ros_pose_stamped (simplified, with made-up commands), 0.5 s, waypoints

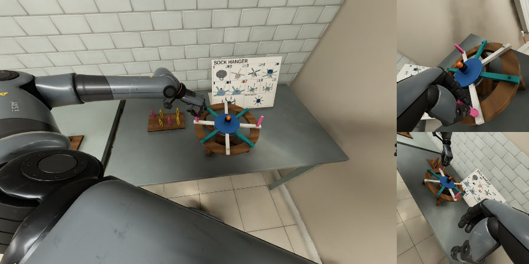R 419 -419 1152, 1 0 -100, 62 79 1, 38, tips 17 20 124, 26 74 124, 6 74 124, -13 40 67. L 530 184 977, 9 -3 -100, -44 89 -7, 0, tips 17 -38 122, 24 -50 123, 6 -57 124, -14 -43 56. Base. Camera 116 25 1447, 55 20 -81, 35 -94 0
right_pose: {position: {x: 0.4194, y: -0.4188, z: 1.1519}, orientation: {x: 0.326, y: 0.945, z: 0.002, w: 0.004}}
right_gripper: {position: 0.0379}
right_thumb: {thumb_x: 0.0170, thumb_y: 0.0196, thumb_z: 0.1237}
right_index: {index_x: 0.0260, index_y: 0.0737, index_z: 0.1243}
right_middle: {middle_x: 0.0056, middle_y: 0.0744, middle_z: 0.1242}
right_ring: {ring_x: -0.0131, ring_y: 0.0402, ring_z: 0.0671}
left_pose: {position: {x: 0.5296, y: 0.1837, z: 0.9773}, orientation: {x: -0.228, y: 0.972, z: -0.026, w: 0.040}}
left_gripper: {position: 0.0000}
left_thumb: {thumb_x: 0.0166, thumb_y: -0.0382, thumb_z: 0.1222}
left_index: {index_x: 0.0238, index_y: -0.0504, index_z: 0.1234}
left_middle: {middle_x: 0.0056, middle_y: -0.0572, middle_z: 0.1243}
left_ring: {ring_x: -0.0136, ring_y: -0.0428, ring_z: 0.0559}
base: {forward: 0.0000, left: 0.0000, turn_left: 0.000}

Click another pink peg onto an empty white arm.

right_pose: {position: {x: 0.4211, y: -0.4184, z: 1.1516}, orientation: {x: 0.326, y: 0.945, z: 0.001, w: 0.003}}
right_gripper: {position: 0.0380}
right_thumb: {thumb_x: 0.0169, thumb_y: 0.0190, thumb_z: 0.1239}
right_index: {index_x: 0.0263, index_y: 0.0740, index_z: 0.1242}
right_middle: {middle_x: 0.0056, middle_y: 0.0746, middle_z: 0.1243}
right_ring: {ring_x: -0.0131, ring_y: 0.0402, ring_z: 0.0675}
left_pose: {position: {x: 0.5281, y: 0.1868, z: 0.9690}, orientation: {x: -0.229, y: 0.973, z: -0.023, w: 0.035}}
left_thumb: {thumb_x: 0.0195, thumb_y: -0.0593, thumb_z: 0.1131}
left_index: {index_x: 0.0228, index_y: -0.0411, index_z: 0.1193}
left_middle: {middle_x: 0.0056, middle_y: -0.0444, middle_z: 0.1182}
left_ring: {ring_x: -0.0135, ring_y: -0.0428, ring_z: 0.0559}
